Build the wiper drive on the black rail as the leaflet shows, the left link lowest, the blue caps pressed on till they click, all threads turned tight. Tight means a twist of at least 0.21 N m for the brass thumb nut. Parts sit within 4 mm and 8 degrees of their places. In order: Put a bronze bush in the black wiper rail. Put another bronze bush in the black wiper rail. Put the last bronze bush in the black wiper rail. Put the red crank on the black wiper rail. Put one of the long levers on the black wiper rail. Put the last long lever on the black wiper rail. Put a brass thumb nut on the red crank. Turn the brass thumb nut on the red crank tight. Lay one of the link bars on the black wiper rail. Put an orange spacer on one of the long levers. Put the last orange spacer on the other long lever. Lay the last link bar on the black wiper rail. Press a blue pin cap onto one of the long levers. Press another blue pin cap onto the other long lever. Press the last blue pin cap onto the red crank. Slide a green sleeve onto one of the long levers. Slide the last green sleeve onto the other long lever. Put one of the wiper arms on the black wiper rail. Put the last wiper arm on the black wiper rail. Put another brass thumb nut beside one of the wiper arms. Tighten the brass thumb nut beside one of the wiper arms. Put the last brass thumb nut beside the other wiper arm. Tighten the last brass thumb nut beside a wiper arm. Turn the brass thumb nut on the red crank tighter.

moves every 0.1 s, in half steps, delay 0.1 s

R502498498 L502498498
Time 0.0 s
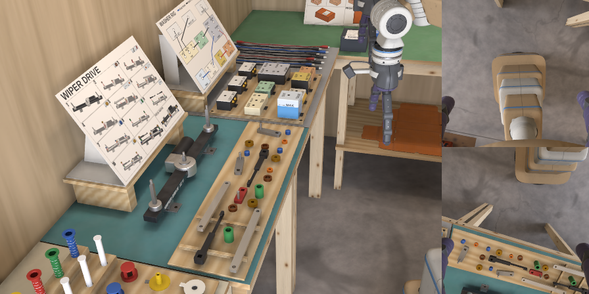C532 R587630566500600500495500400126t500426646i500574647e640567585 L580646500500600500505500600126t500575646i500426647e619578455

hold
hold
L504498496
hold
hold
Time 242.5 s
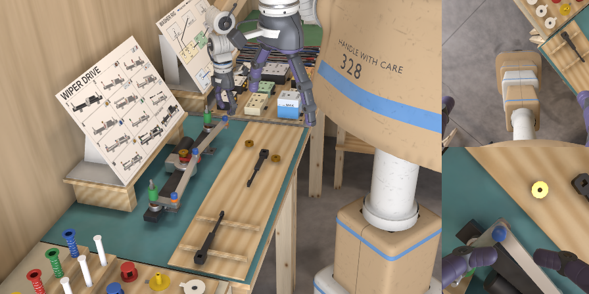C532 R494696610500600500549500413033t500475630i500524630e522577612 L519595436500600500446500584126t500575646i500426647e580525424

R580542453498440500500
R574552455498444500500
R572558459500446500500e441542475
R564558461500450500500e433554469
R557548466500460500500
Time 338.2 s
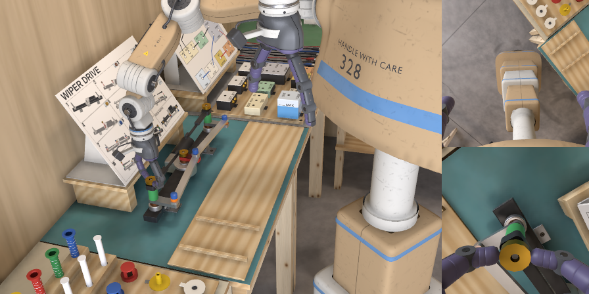C532 R442696522501600500440500580027t500478630i500521630e474590550 L519595436500600500446500584126t500575646i500426647e581525424

Rt500507497i500489495
Rt500505498i500493497
Rt500504499i500495499
Ri500494498
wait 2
R504496498500548502500
R504496498500598502500
R504496500500620500500t500504498i500492497
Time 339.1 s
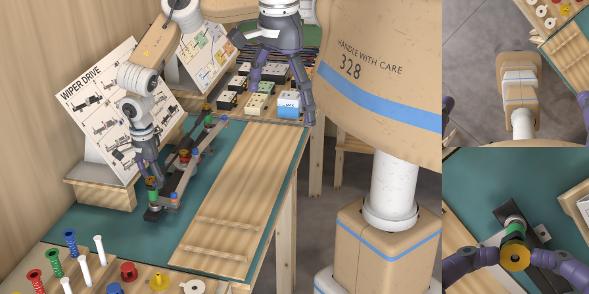C532 R442696522500600500450500587025t500479630i500521630e474590550 L519595436500600500446500584126t500575646i500426647e581525424

R504496500500622500500t500504498i500491496
R504496500500620500500t500505497i500490495
R504496500500620500500t500506497i500488494
R504496500500622500500t500507497i500487494
R504496500500622500500t500508497i500486493
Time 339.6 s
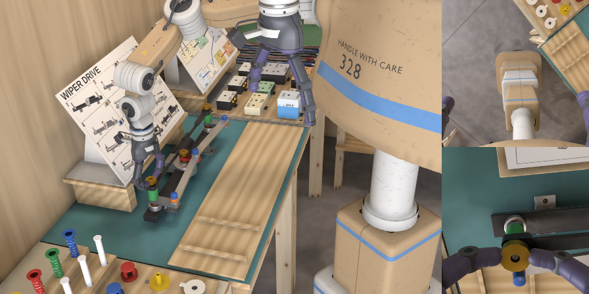C532 R442696522500600500554500584023t500480629i500519630e475596553 L519595436500600500446500584126t500575646i500426647e581525424

R504496500500620500500
R504496500500618500500t500509496i500485493
R504496500500620500500
R504496500500620500500
R504496500500620498500
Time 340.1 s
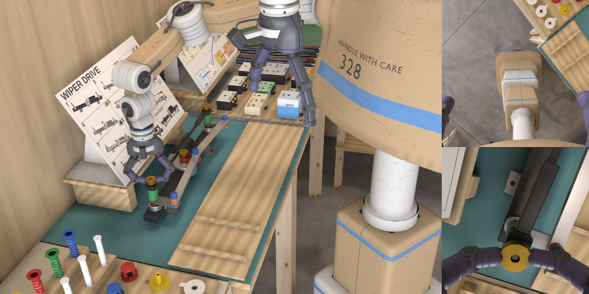C532 R442696522500600500599500489022t500480629i500519630e477601555 L519595436500600500446500584126t500575646i500426647e581525424

R504496500500618498500
R504496500500620500500
R504496500500620500500
R504496500500620500500
R504496500500620500500
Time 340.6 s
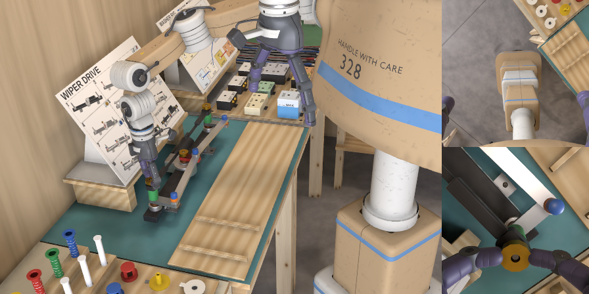C532 R442696522500600500535500406022t500481629i500519630e478605555 L519595436500600500446500584126t500575646i500426647e581525424

R504498500500618500500e500504492
R504498500500620500500
R504496500500618500500e498496494
R504496500500620500500
R504496500500620500500e498498494
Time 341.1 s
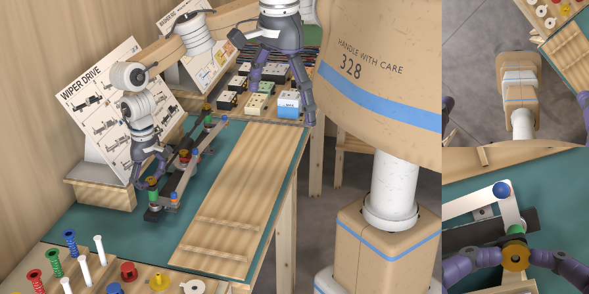C532 R442696522500600500433500426022t500481629i500519630e478607555 L519595436500600500446500584126t500575646i500426647e580525424

R504496500500622500500
R504496500500620500500e500500494
R506496500500612500500t500507497i500488494
R504496500500572500500t500502499i500496498
R504496500500530500500t500499500i500501500
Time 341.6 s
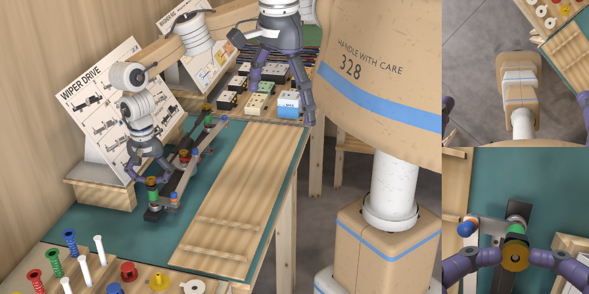C532 R442696522500600500403500525022t500480629i500519630e478607555 L519595436500600500446500584126t500575646i500426647e581525424

R506496500t500497500i500503500
Rt500495500i500505500
Rt500494501i500505500
Rt500497500
Rt500499500
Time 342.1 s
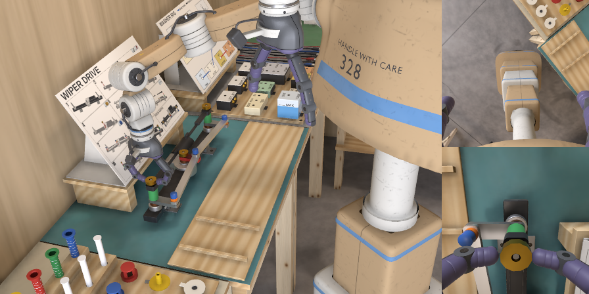C532 R442696522500600500407500537033t500475630i500524630e478608555 L519595436500600500446500584126t500575646i500426647e581525424

hold
hold
R504496498
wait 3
R504496500500450502500
R504496500500400500500
R504496498500380500500
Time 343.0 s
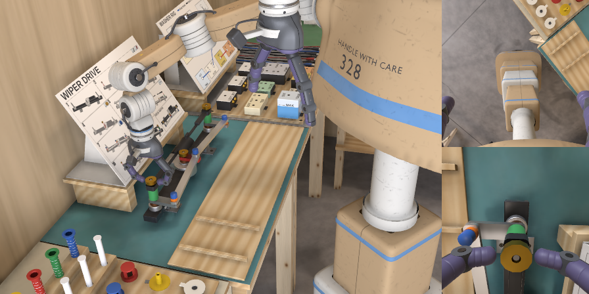C532 R442696522500600500403500524036t500474630i500526631e478607555 L519595436500600500446500584126t500575646i500426647e581525424

R504496498500378500500e494480494
R504494500500378500500
R504494500500380500500
R504496500500382500500
R504496500500382500500
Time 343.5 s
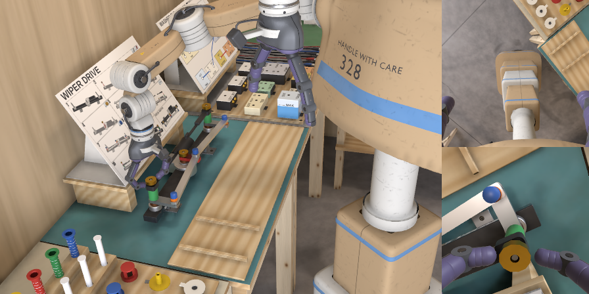C532 R442696522500600500435500424036t500474630i500526631e477603555 L519595436500600500446500584126t500575646i500426647e581525424

R504496500500382500500
R504496498500382500500
R504496500500380500500e495480488
R504496498500380500500
R504496498500382500500
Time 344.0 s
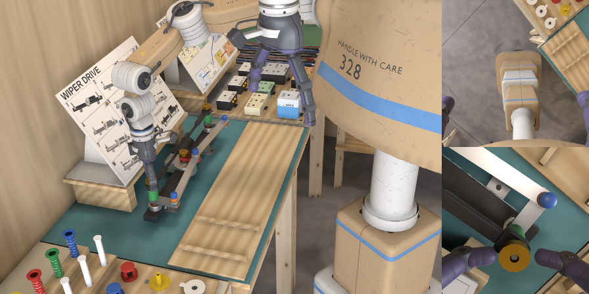C532 R442696522500600500539500408036t500474630i500526631e476599554 L519595436500600500446500584126t500575646i500426647e581525424

R504496500500380500500
R504496500500380502500
R504496500500380502500
R504496500500382500500
R504494500500380500500
